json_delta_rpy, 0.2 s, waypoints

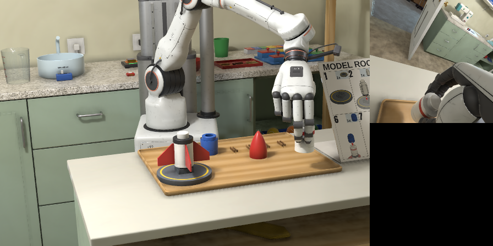R 628 398 111, 0 2 -100, 98 -19 0, 43, tips 21 33 177, 34 98 178, 9 95 177, -14 60 79, -31 59 73. Base. Camera 2207 110 602, -96 -2 -28, -1 100 -3

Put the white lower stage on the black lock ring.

{"arm": {"position": {"x": 10.9, "y": -89.9, "z": 30.0}, "rotation": {"roll": -0.1, "pitch": 0.4, "yaw": -12.6}, "grip": 0.21, "thumb": {"thumb_x": 2.2, "thumb_y": 24.6, "thumb_z": -6.0}, "index": {"index_x": -1.9, "index_y": -14.5, "index_z": -3.9}, "middle": {"middle_x": -0.6, "middle_y": -11.8, "middle_z": -4.0}, "ring": {"ring_x": -0.2, "ring_y": 0.3, "ring_z": -0.4}, "little": {"little_x": 1.2, "little_y": -0.4, "little_z": 1.5}}, "base": {"forward": -0.2, "left": 0.5, "turn_left": 0.0}}
